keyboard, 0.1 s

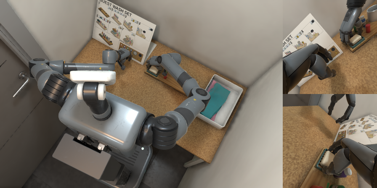R 84 1352 694, 0 100 -1, -85 0 52, 53, tips 16 11 123, 27 80 125, 6 80 125, -15 74 121. L -96 1279 707, 0 100 -1, -58 -1 -82, 36, tips 17 -20 124, 26 -72 125, 6 -73 125, -15 -73 121. Base. Camera 1408, 0 93 36, 100 0 0

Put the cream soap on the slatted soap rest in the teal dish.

R> x15 thumb 0 -11 2 index 1 5 1 middle 0 3 1 L> x1
